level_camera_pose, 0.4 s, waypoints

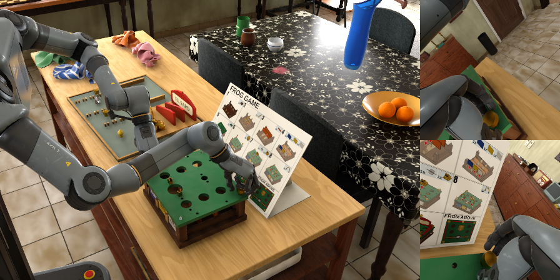R 87 852 947, -1 100 -1, 99 1 -15, 32, tips 17 22 123, 26 70 124, 6 71 125, -13 40 64. L -212 851 1058, 0 100 1, -38 -1 93, 32, tips 16 -22 123, 26 -71 125, 6 -71 125, -13 -40 64. Base. Camera 983, 0 58 82, 100 1 0
R522713487499600499599501485032t500500500i500500500m500500500r500500500 L447713514500600501462499593032t500500500i500500500m500500500r500500500 B500500500

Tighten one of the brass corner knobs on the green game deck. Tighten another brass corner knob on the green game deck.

R522713486499600500579501561032i500500501r500500502 L447713514500600501408500538032t501500500r500500502
